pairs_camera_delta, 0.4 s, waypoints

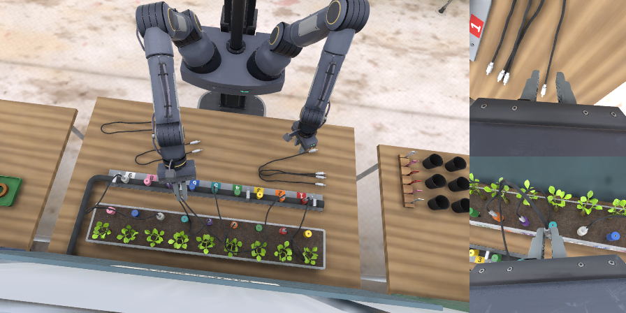R -170 128 909, 5 85 52, -99 12 -10, 10. L 265 -39 1159, 0 45 89, -39 -82 42, 27. Base. Camera 1957, 5 -35 -94

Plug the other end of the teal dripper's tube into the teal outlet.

R: position x=-9 y=+59 z=+53 rotation rx=-0.5 ry=-0.4 rz=-2.1 grip=-10 | L: position x=+31 y=+0 z=+23 rotation rx=+14.6 ry=+24.4 rz=-3.2 | base forward=+0 left=+0 turn_left=+0.0
